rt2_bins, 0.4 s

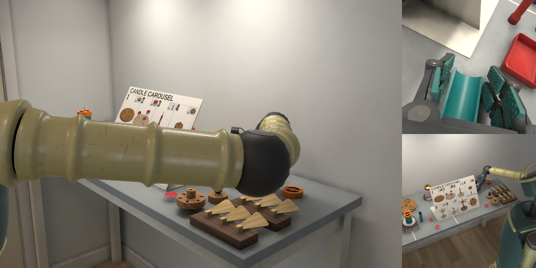R 835 65 898, -25 66 -71, 93 36 0, 57. Camera 117 -923 1317, 52 82 -24, 85 -53 0

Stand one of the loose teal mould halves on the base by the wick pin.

0 129 124 128 128 128 128 99
